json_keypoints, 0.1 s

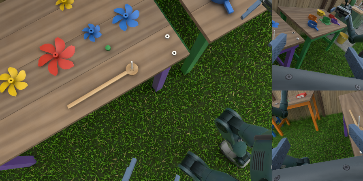R 376 -257 293, 14 97 -18, 99 -15 -3, 110. L 339 286 349, 33 -93 -17, -92 -36 17, 110. Base. Camera 407 283 1119, 14 -16 -98, -74 -67 0
{"right": {"points": [359.1, -373.9, 315.0, 311.6, -247.5, 295.1, 440.1, -266.7, 291.3]}, "left": {"points": [298.7, 397.4, 369.4, 278.9, 262.7, 360.2, 398.4, 309.4, 338.7]}, "base": [0.0, 0.0, 0.000]}

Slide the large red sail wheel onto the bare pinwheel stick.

{}
